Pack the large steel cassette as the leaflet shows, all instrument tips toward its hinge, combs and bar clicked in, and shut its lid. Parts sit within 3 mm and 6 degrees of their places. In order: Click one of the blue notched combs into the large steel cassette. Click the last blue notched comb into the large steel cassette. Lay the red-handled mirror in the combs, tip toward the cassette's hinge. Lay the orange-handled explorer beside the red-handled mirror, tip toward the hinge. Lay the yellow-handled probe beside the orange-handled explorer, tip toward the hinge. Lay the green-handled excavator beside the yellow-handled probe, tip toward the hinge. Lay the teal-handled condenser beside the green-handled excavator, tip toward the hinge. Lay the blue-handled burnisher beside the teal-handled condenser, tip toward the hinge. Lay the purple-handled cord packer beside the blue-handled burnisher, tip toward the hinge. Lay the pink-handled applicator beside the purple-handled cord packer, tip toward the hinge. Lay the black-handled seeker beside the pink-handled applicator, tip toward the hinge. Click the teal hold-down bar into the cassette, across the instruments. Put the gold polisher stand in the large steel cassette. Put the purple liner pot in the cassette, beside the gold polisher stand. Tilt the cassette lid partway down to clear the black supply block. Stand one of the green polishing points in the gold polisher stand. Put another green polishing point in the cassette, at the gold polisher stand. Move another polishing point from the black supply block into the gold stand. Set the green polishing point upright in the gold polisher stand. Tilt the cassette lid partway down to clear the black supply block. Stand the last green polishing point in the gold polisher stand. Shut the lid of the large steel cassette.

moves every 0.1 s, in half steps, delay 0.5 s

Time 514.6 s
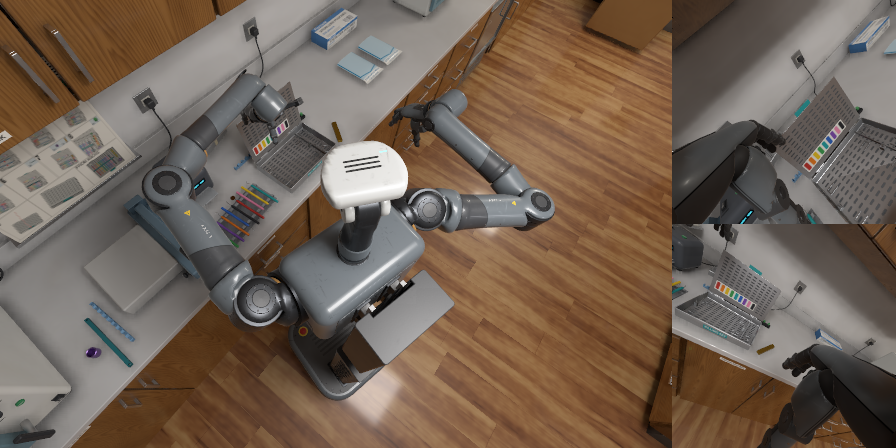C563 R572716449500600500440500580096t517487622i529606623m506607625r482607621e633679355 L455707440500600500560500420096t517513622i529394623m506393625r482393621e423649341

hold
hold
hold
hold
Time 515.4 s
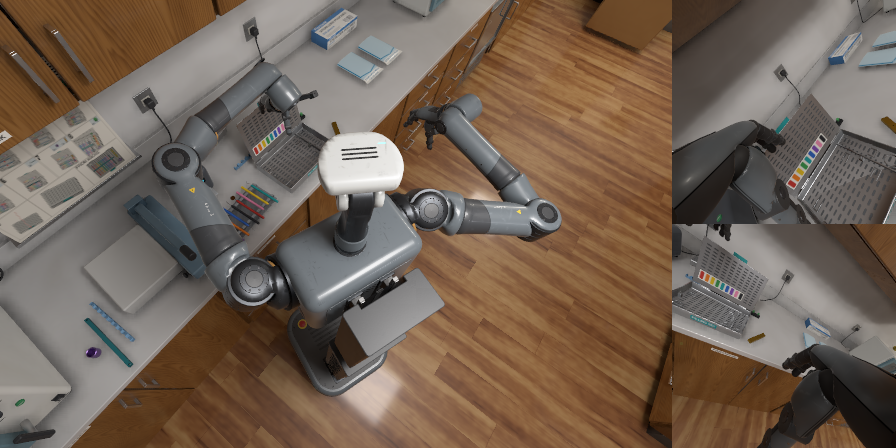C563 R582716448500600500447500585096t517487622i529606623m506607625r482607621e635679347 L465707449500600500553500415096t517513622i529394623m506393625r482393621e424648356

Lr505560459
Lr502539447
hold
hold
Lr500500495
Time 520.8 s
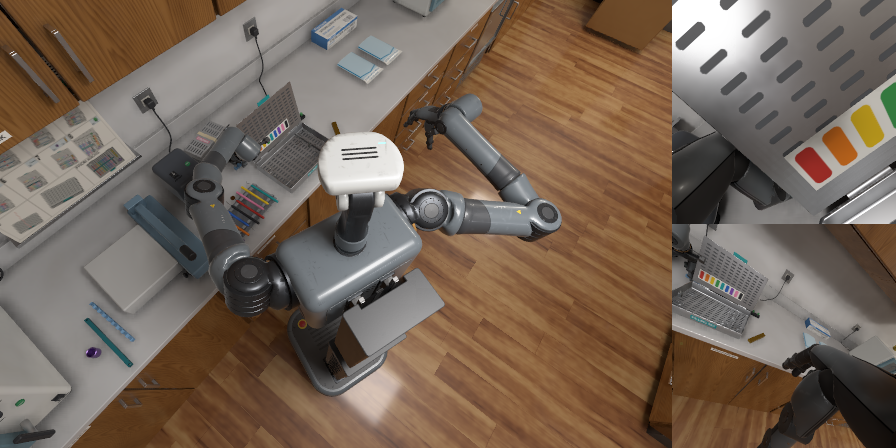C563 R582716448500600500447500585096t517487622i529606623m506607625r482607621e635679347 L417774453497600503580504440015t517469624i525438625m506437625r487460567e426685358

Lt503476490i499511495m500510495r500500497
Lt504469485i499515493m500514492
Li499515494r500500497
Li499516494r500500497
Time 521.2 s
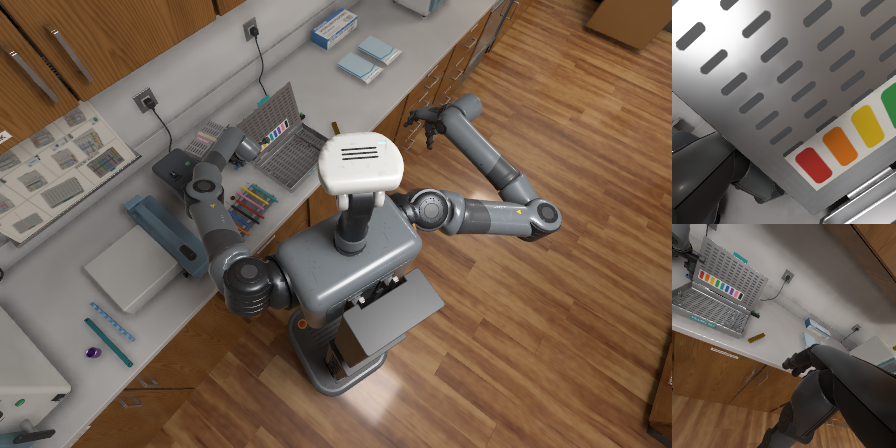C563 R582716448500600500447500585096t517487622i529606623m506607625r482607621e635679347 L417774453497600503580504440006t517465624i524442625m506442625r487460567e426685358

Lt504472487r500500497
Lr500500497
hold
L500492498t504472486r500499497
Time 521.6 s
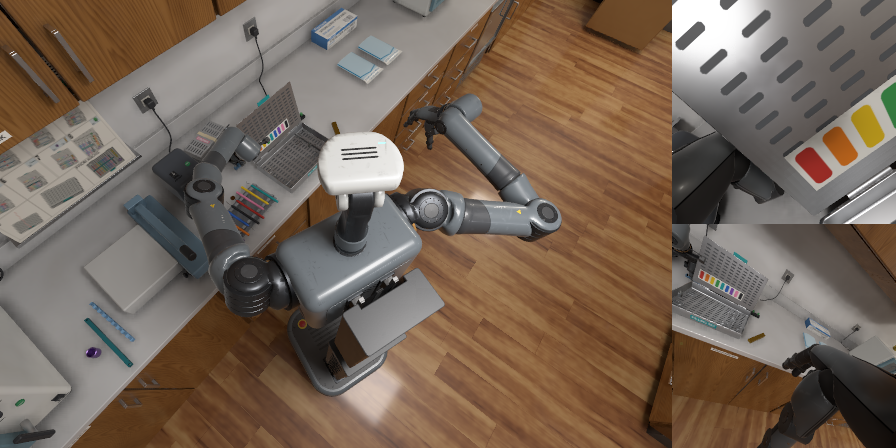C563 R582716448500600500447500585096t517487622i529606623m506607625r482607621e635679347 L417774453497600503580504440002t517461623i524443624m506443624r487460564e426685358

L499480496500498500500
L498470479498488502500
L500464455497474503500r500499499
L502462435495466503500
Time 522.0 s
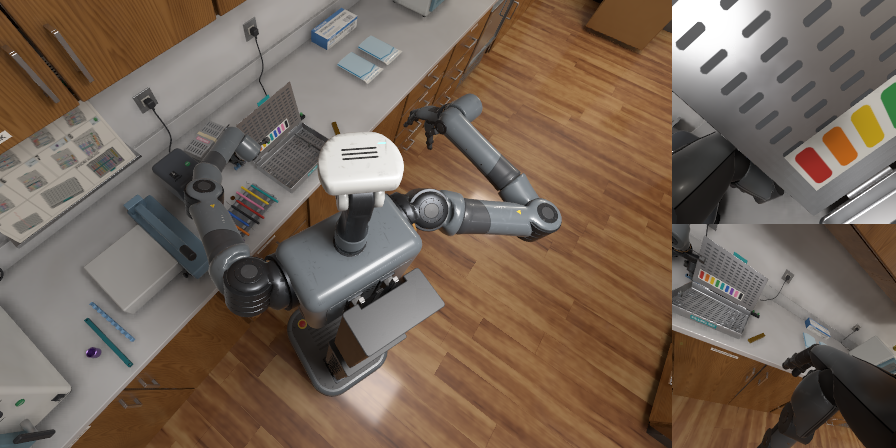C563 R582716448500600500447500585096t517487622i529606623m506607625r482607621e635679347 L417774453497600503580504440002t516461623i524443625m506443624r487460561e426685358

L502462425495460503500
L500466416495458503500
L500468414496460501500
L499470412498468502500
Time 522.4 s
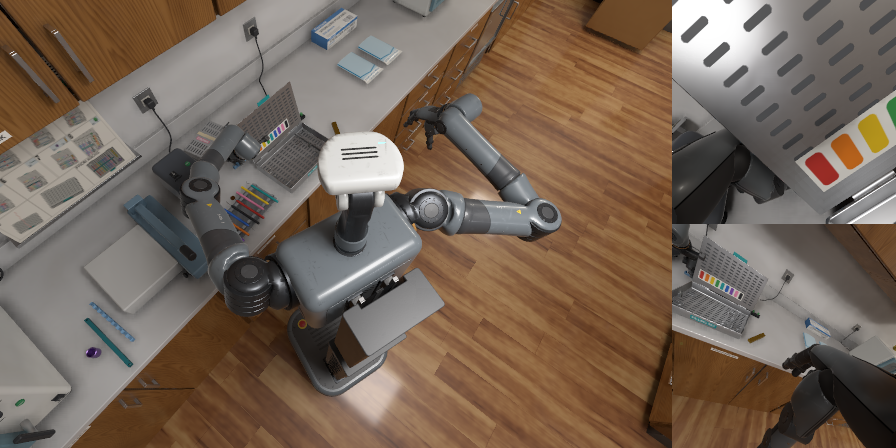C563 R582716448500600500447500585096t517487622i529606623m506607625r482607621e635679347 L417770452497600503582504443002t516461623i524443625m506443624r487459558e424682357

L495476409498482502500
L495480409496498501500
L501482410496512501500
L518488434498522502500
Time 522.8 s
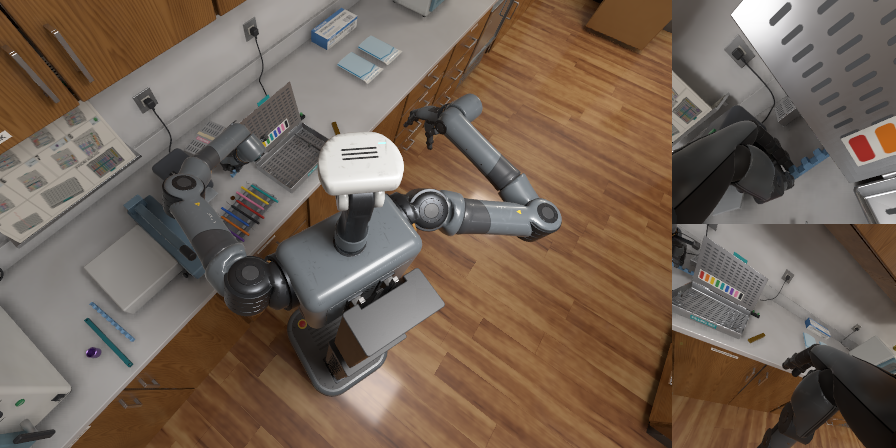C563 R582716447500600500447500585096t517487622i529606623m506607625r482607621e635679347 L417762436494600500595506468002t516461623i524443625m506443624r487458557e417674353

L540496474498526502500
L555502518498524500500
L558508555498520498500
L557510576498518498500
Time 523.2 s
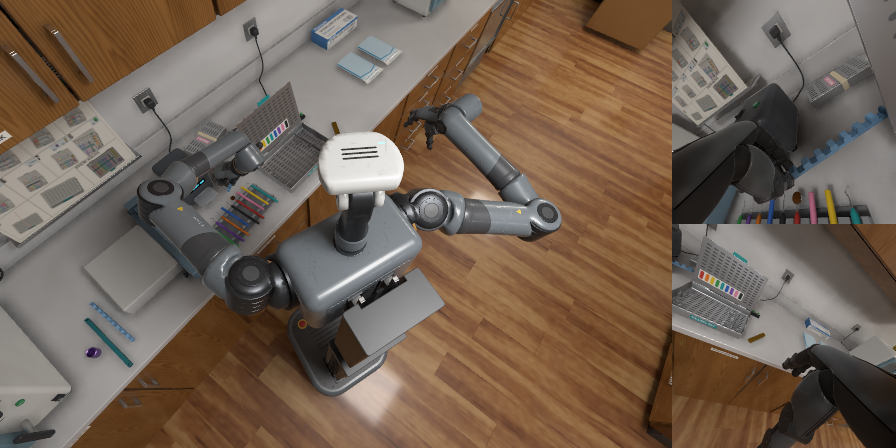C563 R582716448500600500447500585096t517487622i529606623m506607625r482607621e635679347 L416757417493600498598507481002t516461623i524443625m506443624r487458557e408666344

L553514579500516498500
L551516578502514498500
L551514578503516497500
L553514579501516496500
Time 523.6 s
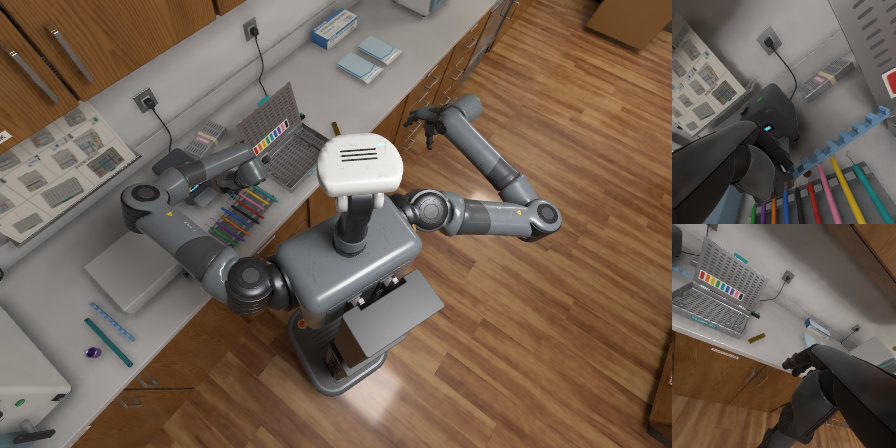C563 R581715447500600500447500585096t517487622i529606623m506607625r482607621e635679347 L424755410491600498593507464001t516461623i524443625m506443624r487458557e406663341

L552518581502516498500
L547524576505514497500
L541532564505512497500
L529534547505508497500
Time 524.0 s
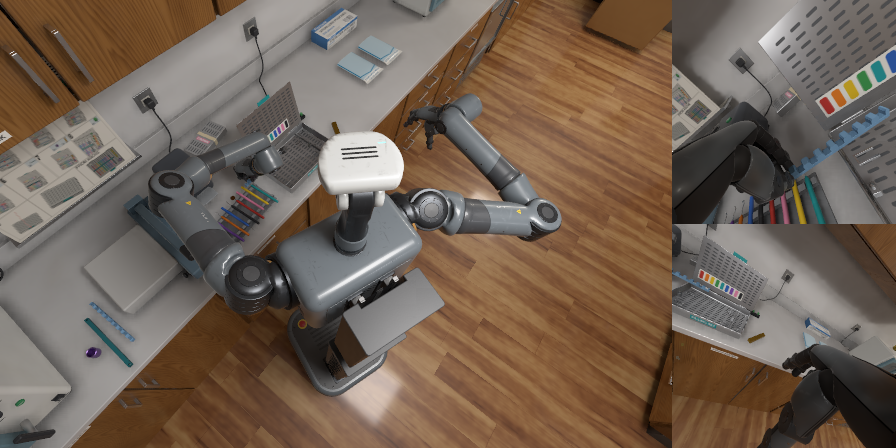C563 R582716448500600500447500585096t517487622i529606623m506607625r482607621e635679347 L436758427493600499588506453002t516461623i524443625m506443624r487458557e415668352

L516528528505506497500
L506520511
hold
hold
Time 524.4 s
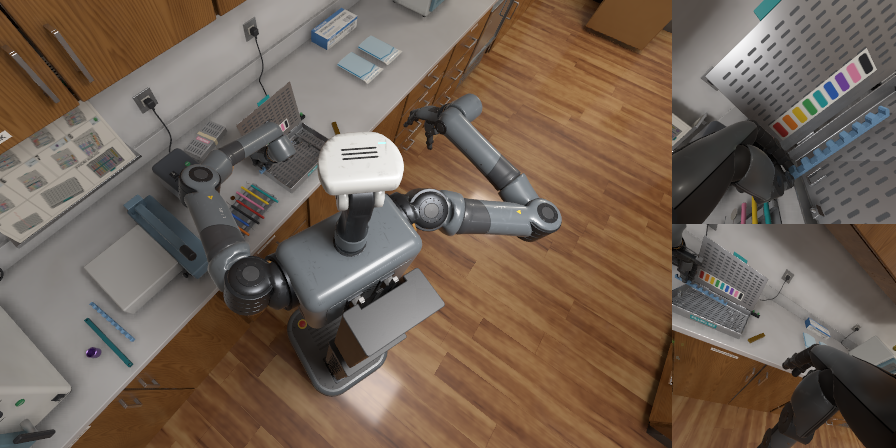C563 R582716448500600500447500585096t517487622i529606623m506607625r482607621e635679347 L447763444495600500582504444001t516461623i524443625m506443624r487458557e428675361

hold
hold
hold
L498502500507500497500
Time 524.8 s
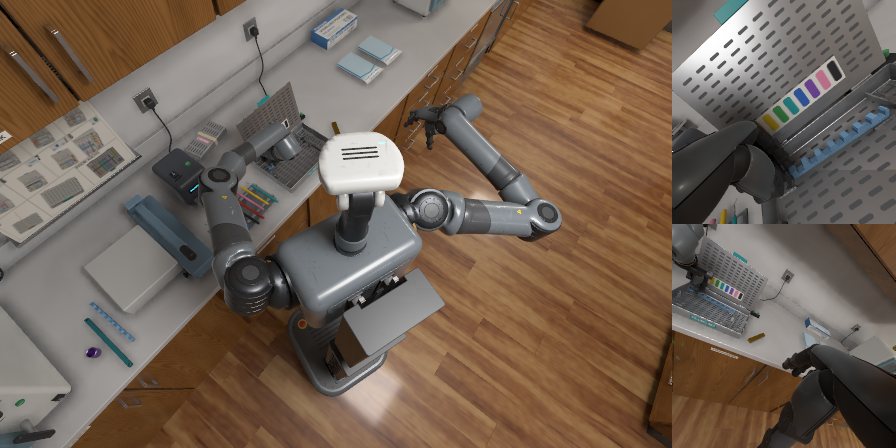C563 R582716448500600500447500585096t517487622i529606623m506607625r482607621e635679347 L452769451497600502580504440001t516461623i524443625m506443624r487458557e435681364

L498506500509500496500
L498510500509500496500
L500514498507500497500
L500514500504500499500
L500512500t504473487i499515493r500499499
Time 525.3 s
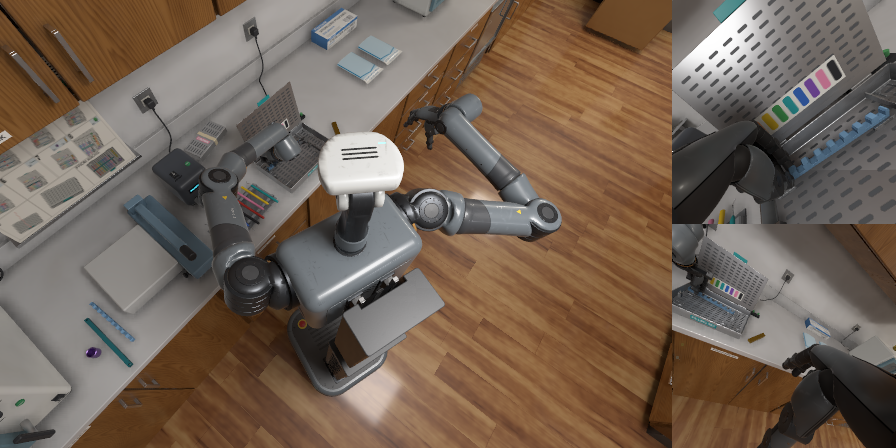C563 R582716448500600500447500585096t517487622i529606623m506607625r482607621e635679347 L452769451497600503580504440001t516461623i524443625m506443624r487458557e435681364

L500506500t503481492i499510496m500508496r500500501
Lt501497498i500500499m500500499r500501505
Lt501508501i501493500m500494501r500502509
Lt500509501i501493500m500493501r500502508
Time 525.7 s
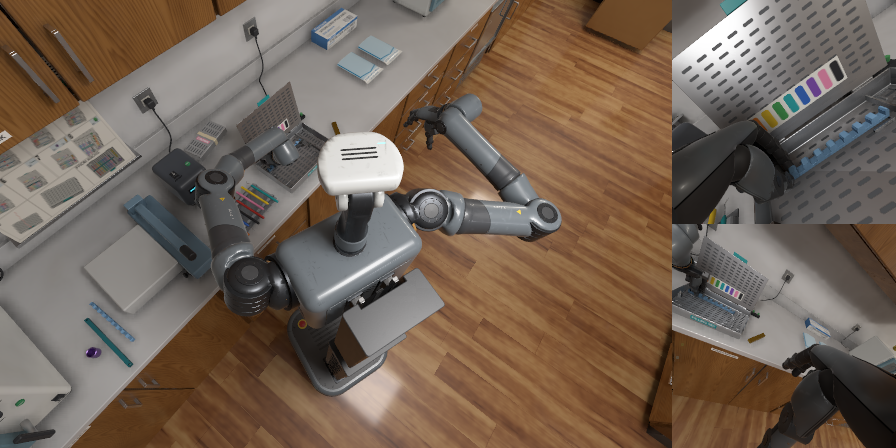C563 R582716447500600500447500585096t517487622i529606623m506607625r482607621e635679347 L451771451499600509580506440001t516461623i524443625m506443624r487458557e433682363

Lt500510501i501493500m500493501
Lt500505500i500497500m500497500
Lt500501500
Li500501500m500501500
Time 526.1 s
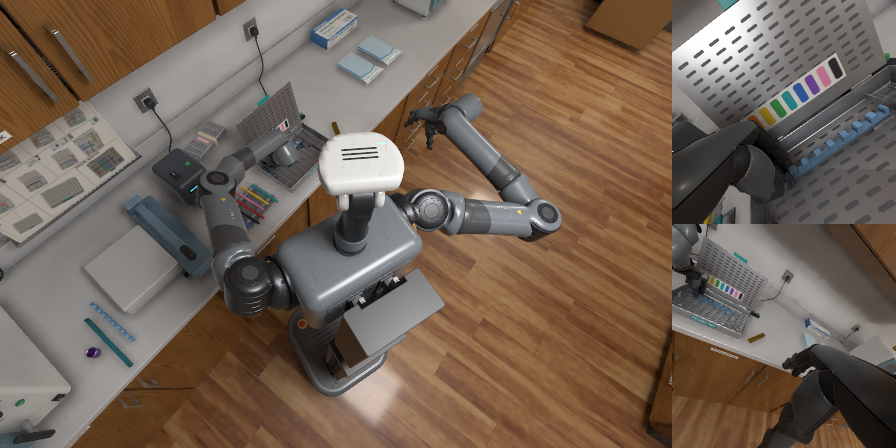C563 R582716447500600500447500585096t517487622i529606623m506607625r482607621e635679347 L451773451499600509580506440004t517462623i524442625m506442624r487459560e434682363

hold
hold
L500486500
L502472500t500497500i500502500m500503500
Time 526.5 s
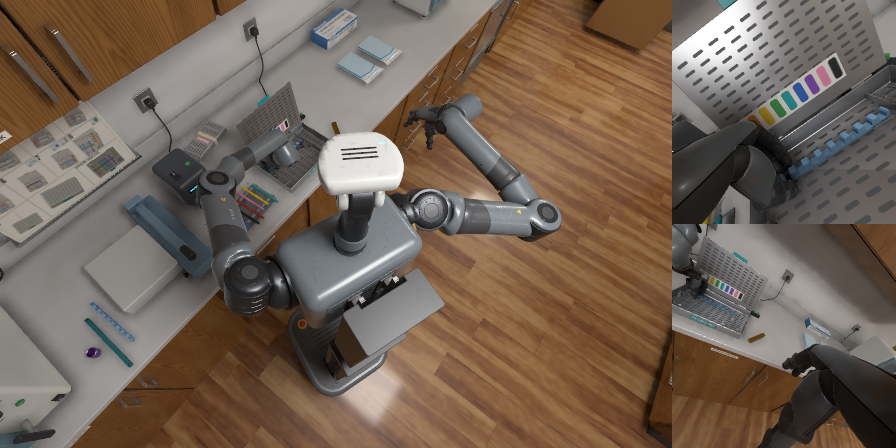C563 R582716448500600500447500585096t517487622i529606623m506607625r482607621e635679347 L451773451499600509580506440020t517471624i525435624m506435625r487460566e434683363

L510468512500500502500t500495500i500504500m500505500
L519476525497500503500t500495500m500505500
L531484537497500505500t500495500i500504500m500505500
L535492546497500505500t500495500i500504500m500505500
L535498546497500505500t500495500i500504500m500505500
L530504539499500506500t500495500i500505500m500506500e577530513
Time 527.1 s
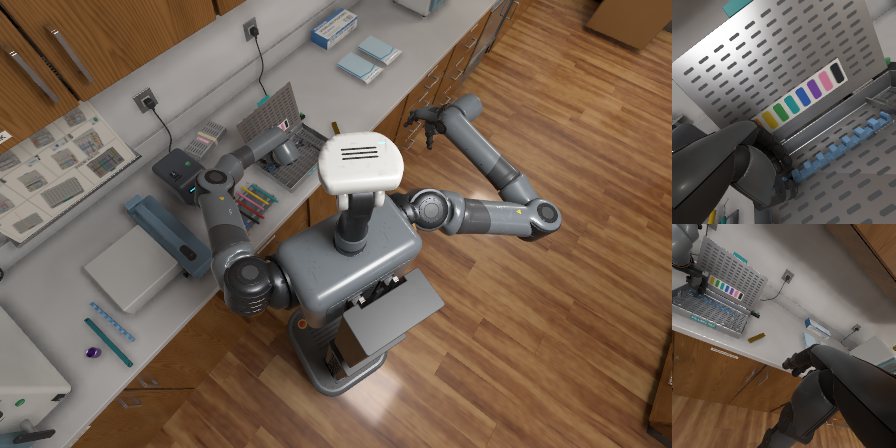C563 R582716448500600500447500585096t517487622i529606623m506607625r482607621e635679347 L451770451499600510580506440018t517470624i525436624m506436625r487460566e433681363

L520512523t500495500i500505500e556528506
L505522507i500505500e529524498
L498524502t500496499i500502500m500503499e515520497
L498524500t501488496i500506498m500506497r500499498e511518496
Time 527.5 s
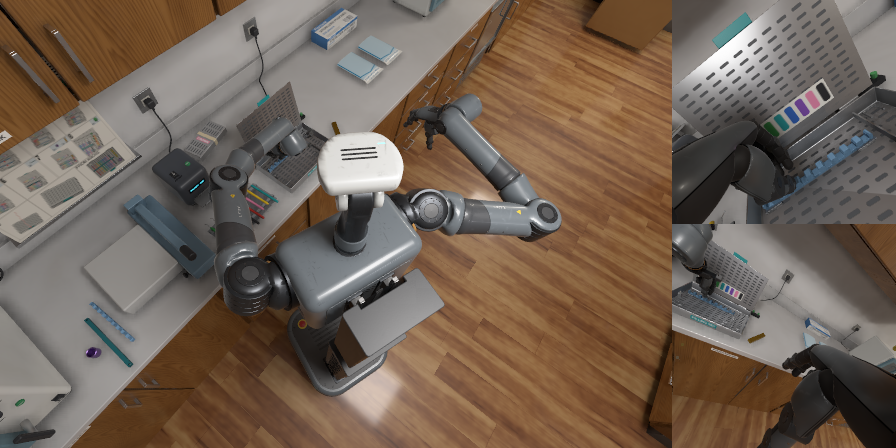C563 R582716448500600500447500585096t517487622i529606623m506607625r482607621e635679347 L457766459496600507580507440006t517464624i525441624m506443625r487460566e443682367

L500522498500500500500t501487495r500500497e513516497
L502526498t502482493i499508497m500507497e515518495
Lt504473487i499512494m500512494r500500497
L500524498t505468484i499514493m500514493r500500497
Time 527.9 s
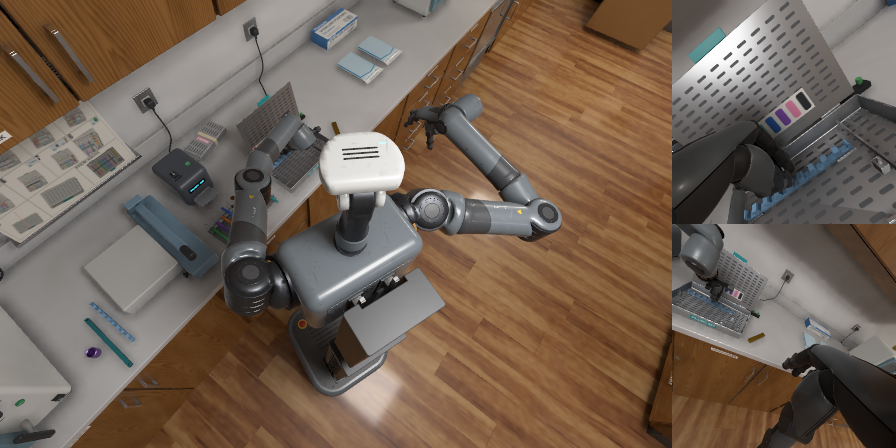C563 R582716448500600500447500585096t517487622i529606623m506607625r482607621e635679347 L461768464494600506580509440000t517459624i524446625m506448625r487460566e456687369

hold
Lt505470485r500500497
hold
hold
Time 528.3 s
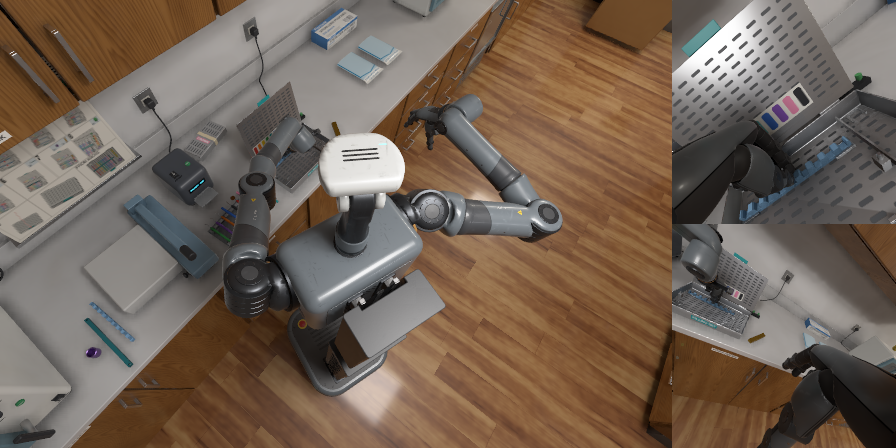C563 R582715447500600500447499585096t517487622i529606623m506607625r482607621e635679347 L461770464493600506580510440000t516459624i524448624m506450623r487460564e458690368

L497504503500500500500r500499498
hold
Lm500511494r500499498
L498504502r500499499
L500500500500500500500r500499499
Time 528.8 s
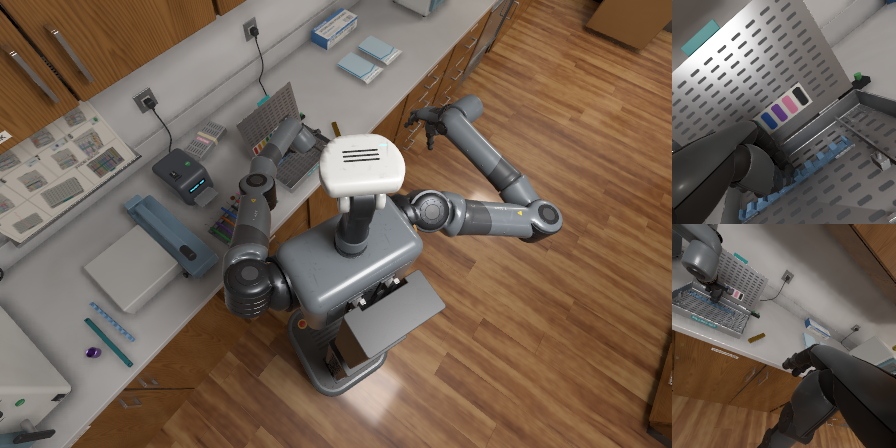C563 R582715447500600500447499585096t517487622i529606623m506607625r482607621e635679347 L461770464493600506580509440000t516458623i524449624m506453622r487460560e458690368

Lr500499499
L498502502
Lt504472485i499512494m500510494
Lt503480490i499508496m500504497r500500501
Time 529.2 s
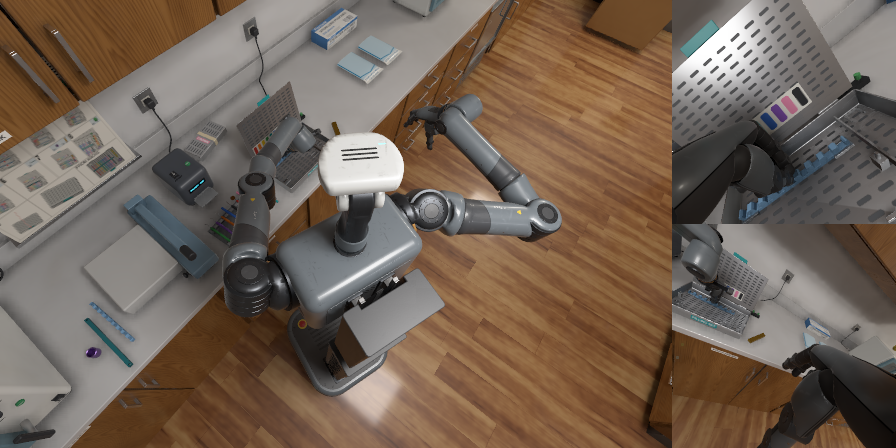C563 R582715447500600500447500585096t517487622i529606623m506607625r482607621e635679347 L461770464493600506579509440000t516457623i524449624m506454622r487459558e458690368

Lt503478489i499509496m500505497
Lt503480489i499508496m500504497
Lt502492495i500501499m500497500r500501504
Lt501508499i501491501m500487502r500503507
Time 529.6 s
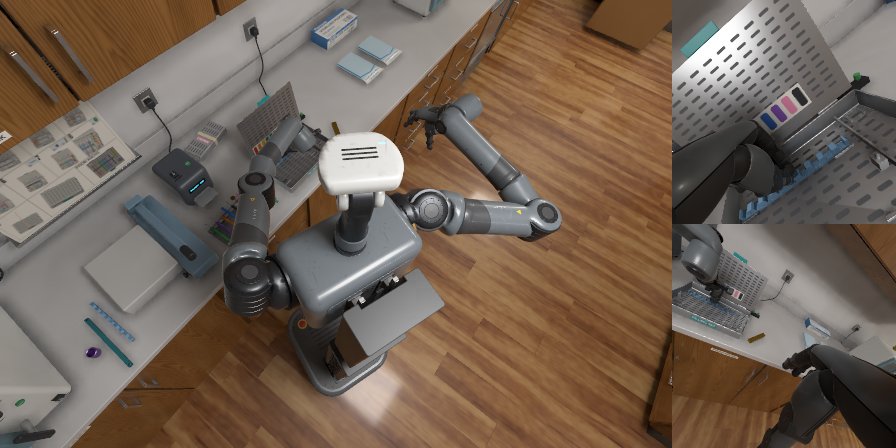C563 R582716448500600500447500585096t517487622i529606623m506607625r482607621e635679347 L461770465493600506579509440000t516456623i524449624m506454622r486457556e458690368

Lt500516501i501487502m500485503r500501507
Lt500516501m500485503r500500506
Lt500510501r500500503
Li500499500m500497501
Lt500500501
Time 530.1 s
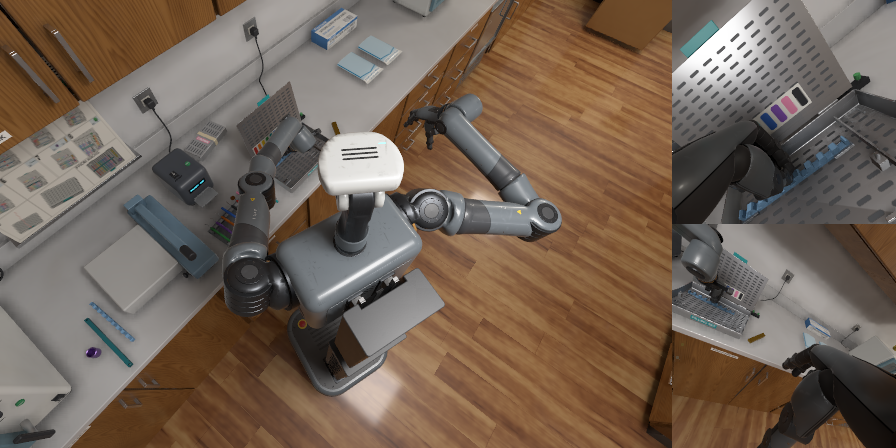C563 R582716447500600500447500585096t517487622i529606623m506607625r482607621e635679347 L461770465493600506579509440000t517456622i524446624m506450622r487458559e458690368

L500498500i500501499m500501500
L500494498500500498500m500502499
L499480496t500502500i500498499m500499499
L502458492i500498500
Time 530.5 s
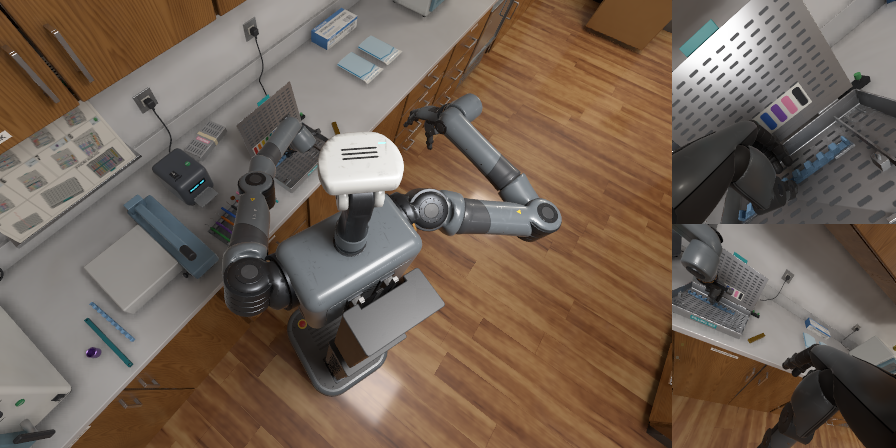C563 R582716448500600500447500585096t517487622i529606623m506607625r482607621e635679347 L461770465493600506579509440021t517471622i525434626m506435625r487459566e458690368

L504438482500498500500
L504420462498496502500t500500501
L500408443495496503500t500499500
L492408425495494505500
L482416414493492505500
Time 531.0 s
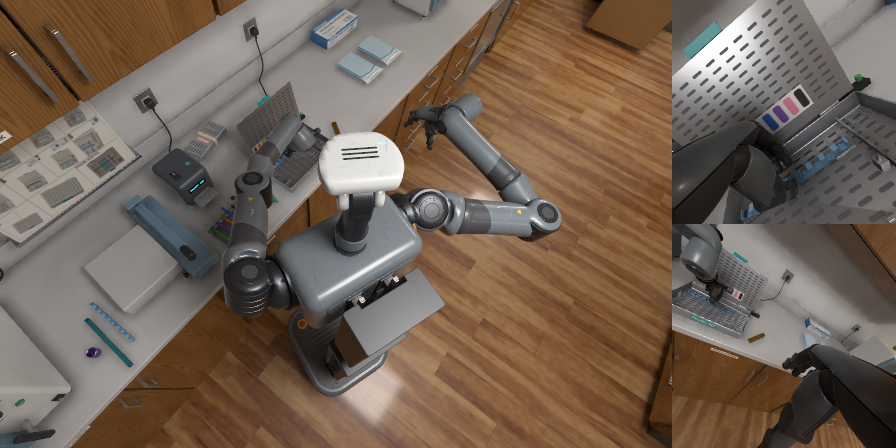C563 R582716448500600500447500585096t517487622i529606623m506607625r482607621e635679347 L461769464494600506580509440020t517471623i525435625m506436625r487460566e455689368

L475422407493488505500e429452468
L471430406493486505500
L466436403493486505500
L460440401491484504500
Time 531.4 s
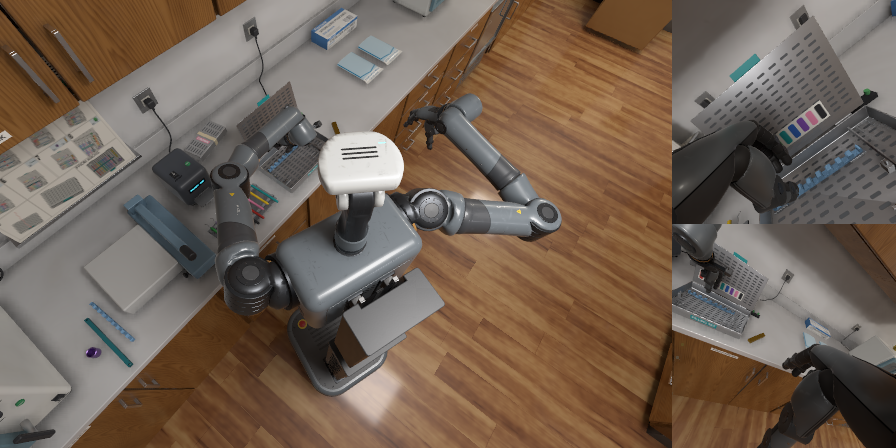C563 R582716448500600500447500585096t517487622i529606623m506607625r482607621e635679347 L462752457492600506581510442023t517473624i525433625m506434625r487460566e440678367

L456444399491482504500
L454450398493482505500e455444445
L449456397493480503500e466424441
L447460396493478503500e471418434
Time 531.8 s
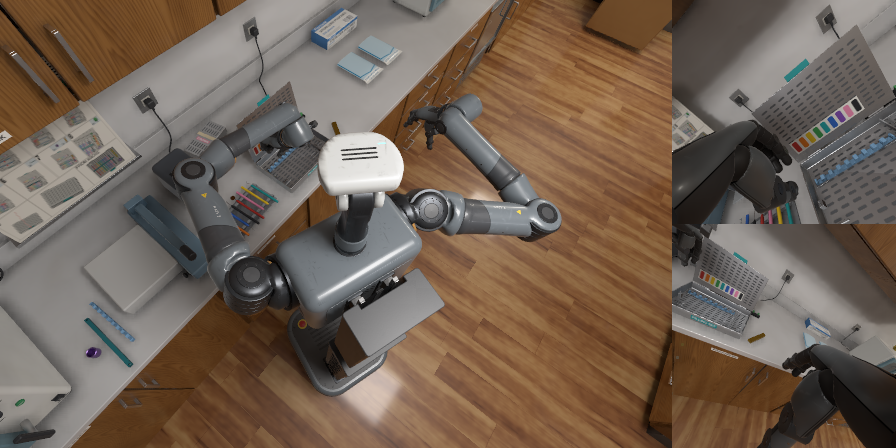C563 R582716447500600500447500585096t517487622i529606623m506607625r482607621e635679347 L457735437488599502585511448022t517472623i525433625m506434625r487460566e425666359

L444466398494476501500e472432429
L440470397494474501500e472442420
L436476398496472501500e470462414
L434482398496472499500e469482407
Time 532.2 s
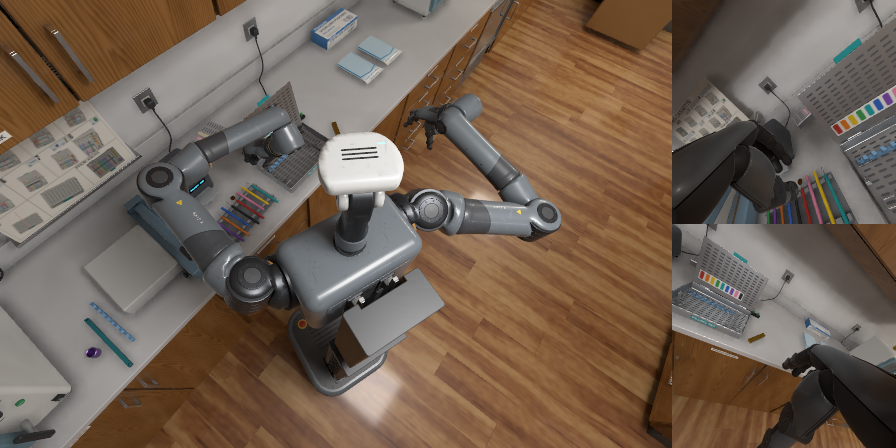C563 R582716448500600500447500585096t517487622i529606623m506607625r482607621e635679347 L447723415485599497590512458022t517472623i525433625m506434625r487460566e413656348

L430486399496470499500
L429490403496470499500
L427498402498470500500
L425504404498468500500
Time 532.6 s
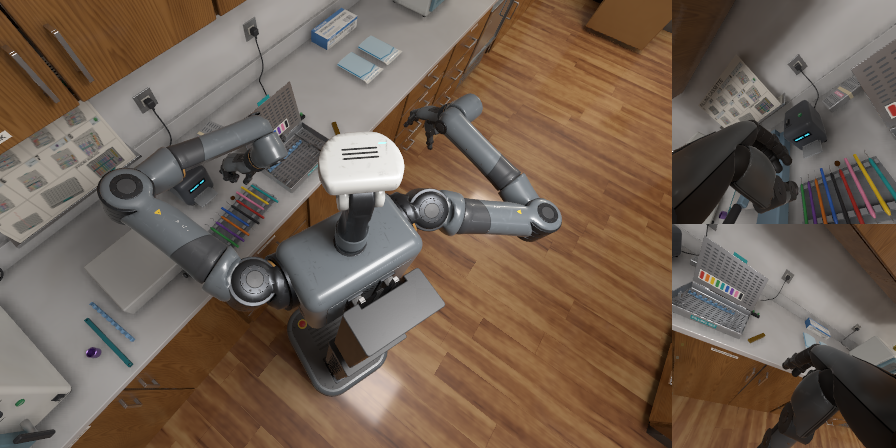C563 R582716448500600500447500585096t517487622i529606623m506607625r482607621e635679347 L435715393485599491596512473022t517472623i525433625m506434625r487460566e406641332

L422508405500466498500
L422514407500466498500
L421520409500466500500
L420524415502466500500
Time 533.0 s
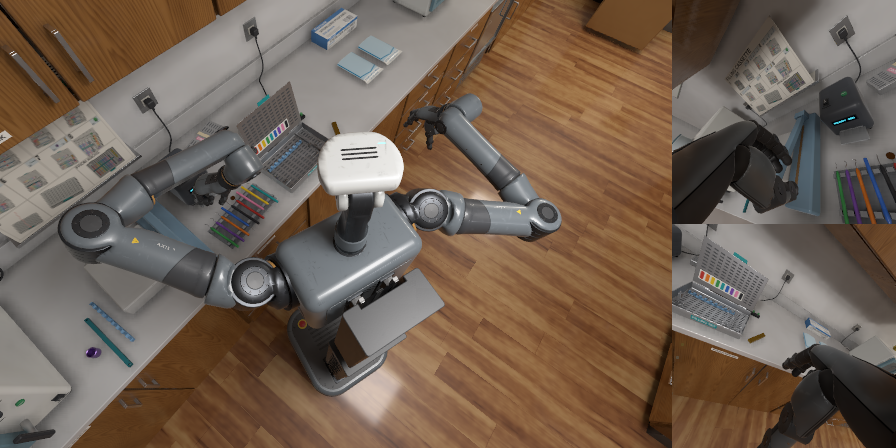C563 R582716447500600500447500585096t517487622i529606623m506607625r482607621e635679347 L420712371488598487599511494022t517472623i525433625m506434625r487460566e399639310

L420530417504466501500
L419536419504466501500
L421542422504466501500
L420546425506468501500
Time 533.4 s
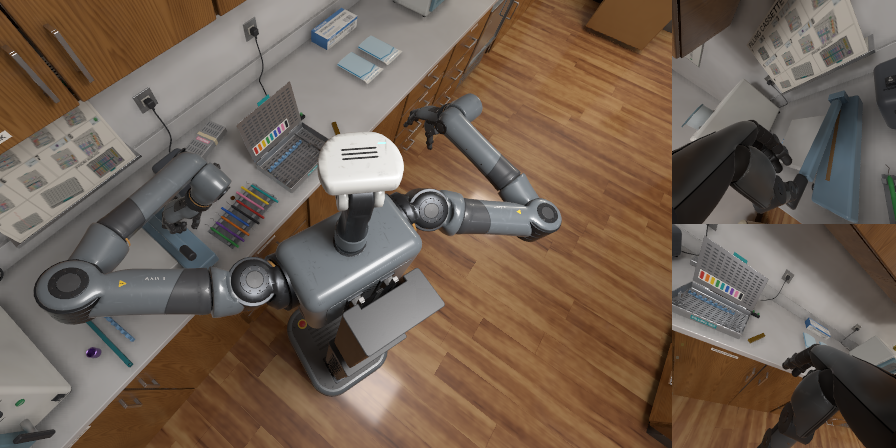C563 R582716447500600500447500585096t517487622i529606623m506607625r482607621e635679347 L404714351493599486598510518022t517472623i525433625m506434625r487460566e398643284

L420552427506468501500
L421560430506468501500
L422566434505470503500
L425570439505472503500
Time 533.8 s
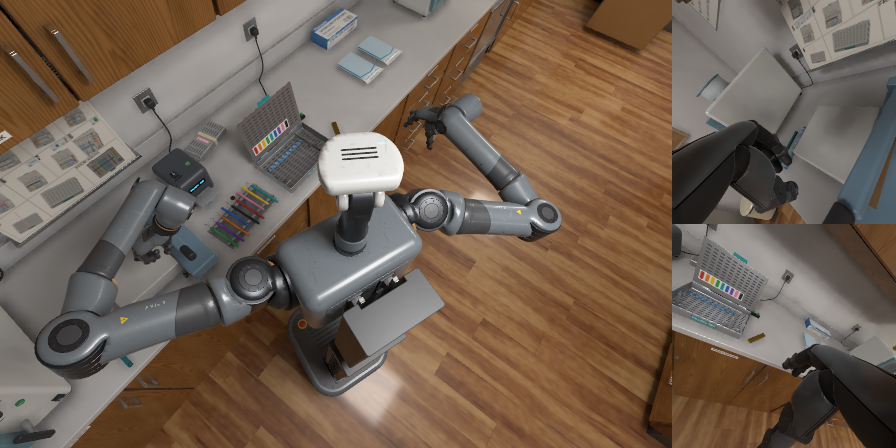C563 R582716447500600500447500585096t517487622i529606623m506607625r482607621e635679347 L386720332497599487590509543022t517472623i525433625m506434625r487460566e404648265

L429576442505474503500
L430582446507478506500
L435586449505482505500
L442584455503486503500
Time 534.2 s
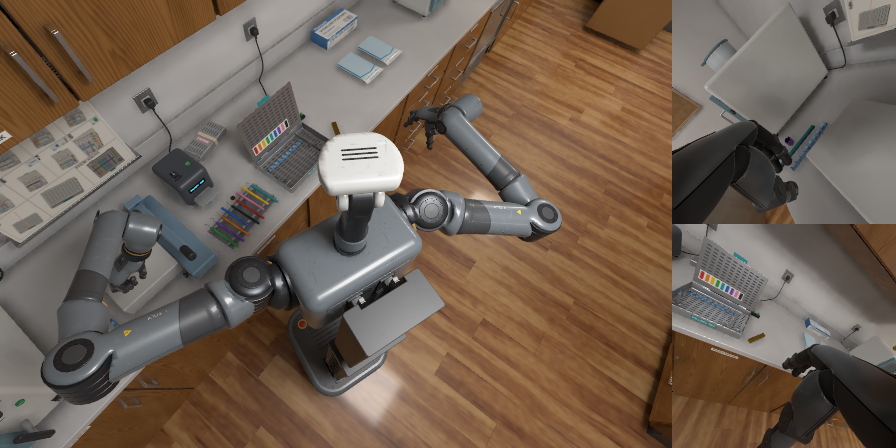C563 R582715447500600500447500585096t517487622i529606623m506607625r482607621e635679347 L369732317500600491577506563022t517472623i525433625m506434625r487460566e408649258

L454576466503490503500e471520547
L466562476e477516542
L477544485502498502500
L488530487
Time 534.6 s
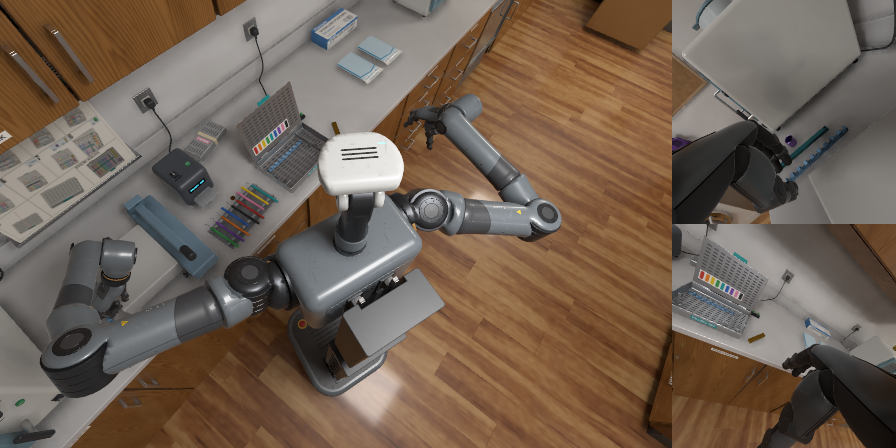C563 R582716447500600500447500585096t517487622i529606623m506607625r482607621e635679347 L353749304499600495563505578022t517472623i525433625m506434625r487460566e405651262

hold
hold
L500500502
hold
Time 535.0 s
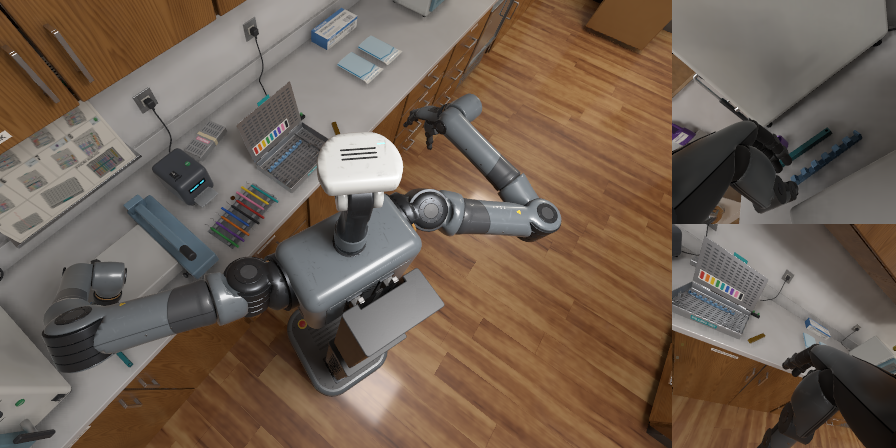C563 R581715447500600500447500585096t517487622i529606623m506607625r482607621e635679347 L343765295498600496557504582022t517472623i525433625m506434625r487460566e399655271

hold
hold
hold
L502510500
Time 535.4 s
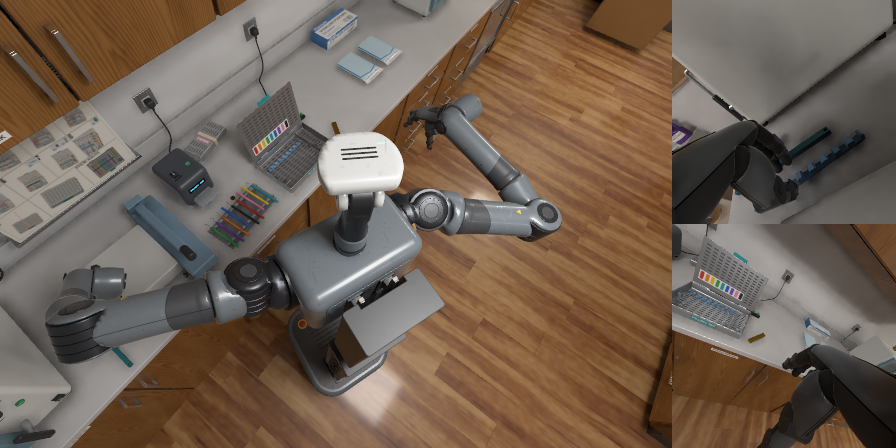C563 R582716447500600500447500585096t517487622i529606623m506607625r482607621e635679347 L341769294498600497556504583022t517472623i525433625m506434625r487460566e398656274

L504520501
L502522500
L500518500
L500510500
L500502500500502500500
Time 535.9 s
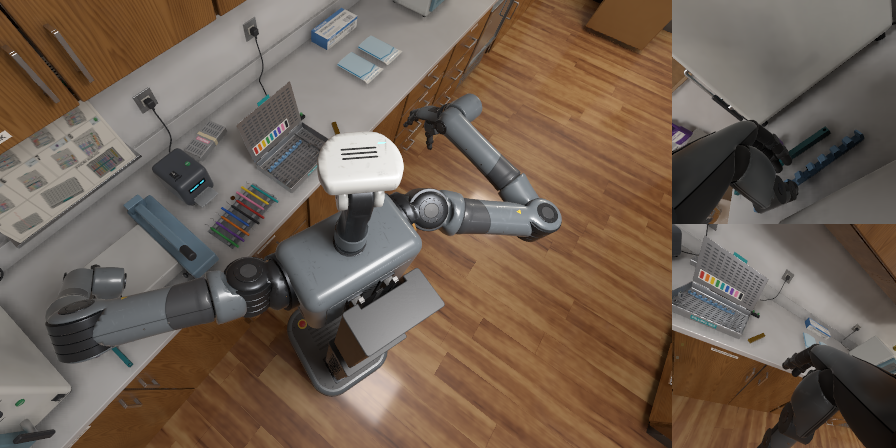C563 R582716447500600500447500585096t517487622i529606623m506607625r482607621e635679347 L341769294497600497556504583022t517472623i525433625m506434625r487460566e398656274

L502500500
Lt500499501i500504500m500503500
Lt500496501i499506500m500505500
L500500500t500496500i499506500m500505500
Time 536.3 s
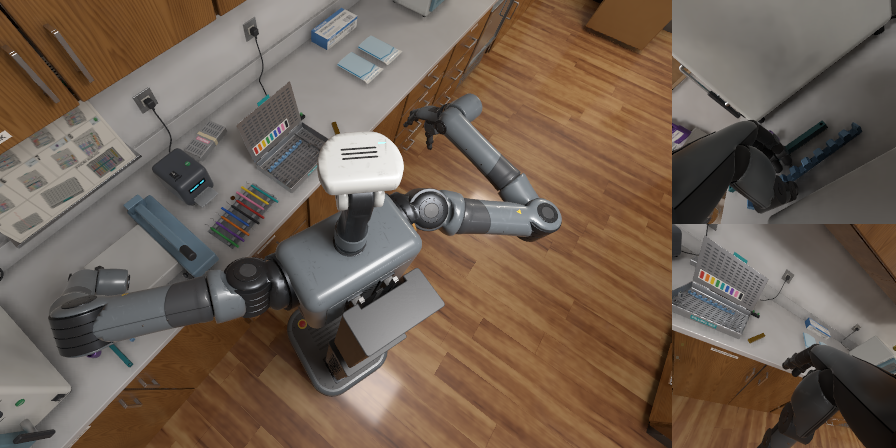C563 R582716448500600500447500585096t517487622i529606623m506607625r482607621e635679347 L341773294498600497556504583022t517472623i525433625m506434625r487460566e396658276

Lt500494500i499506500m500505500
Lt500494500i499506500m500505500
Li499506500m500505500
Lt500494500i499507500m500506500
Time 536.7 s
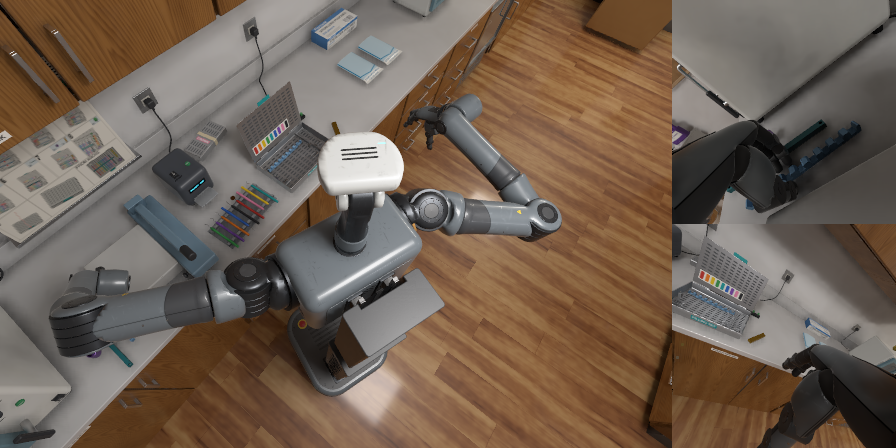C563 R582715447500600500447500585096t517487622i529606623m506607625r482607621e635679347 L341774294498600497557504582021t517472623i525434625m506434625r487460566e396658276

Lt500499499i500502499m500503500
Lt501486495i499508496m500505497r500500499
Lt503475490i499513494m500510494r500500497
Lt504466484i499517492m500513492
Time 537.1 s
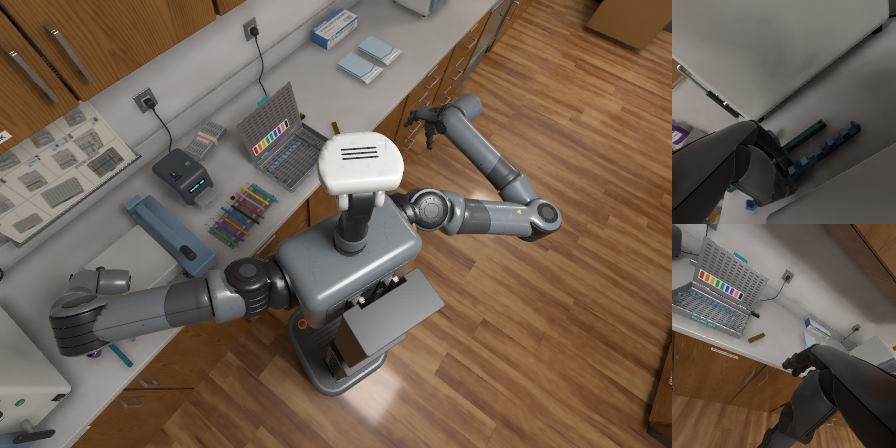C563 R582716447500600500447500585096t517487622i529606623m506607625r482607621e635679347 L341774294498600497557504582009t517466624i524442625m506441625r487460566e396658276

Lt504468485r500500497
Lm500513493r500500497
Lt505470486
Lr500500497
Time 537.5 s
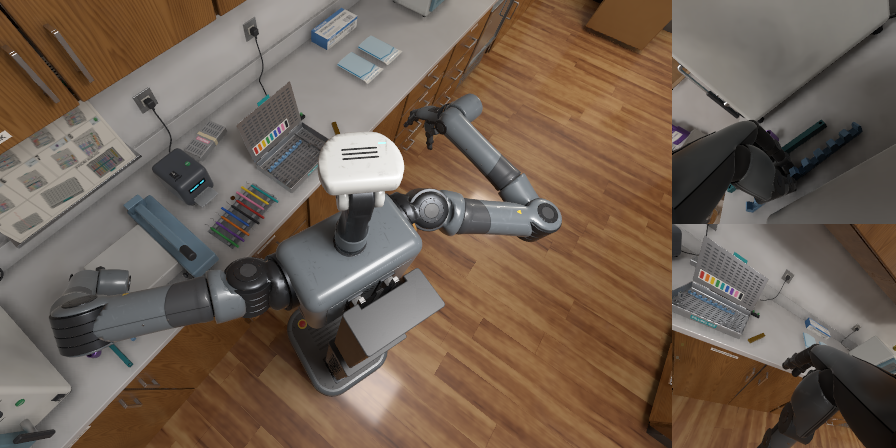C563 R582716447500600500447500585096t517487622i529606623m506607625r482607621e635679347 L341774294497600497557504582005t517466624i524444625m506444625r487460566e396658276

L500498500
L501484504r500499497
L504466511
L508446528502504498500
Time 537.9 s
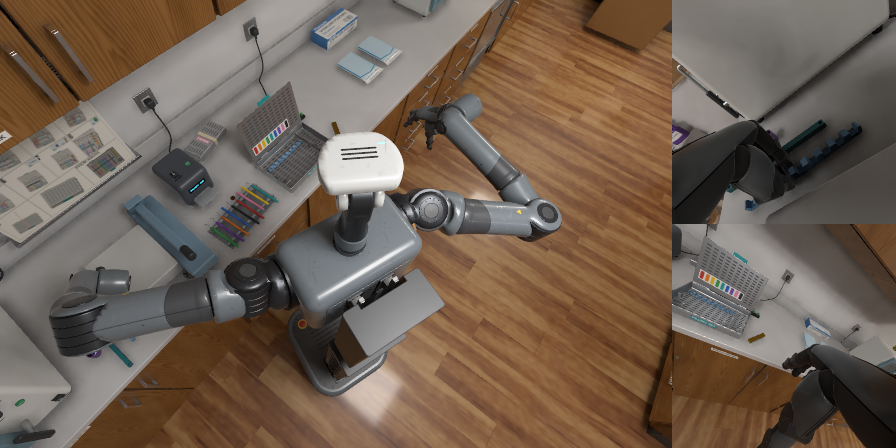C563 R582716447500600500447500585096t517487622i529606623m506607625r482607621e635679347 L341774294497600497557504582002t516463623i524445625m506445624r487460562e396658277

L515432546505506497500r500499498
L521428556505508497500
L528430559505508497500
L534434561503510497500
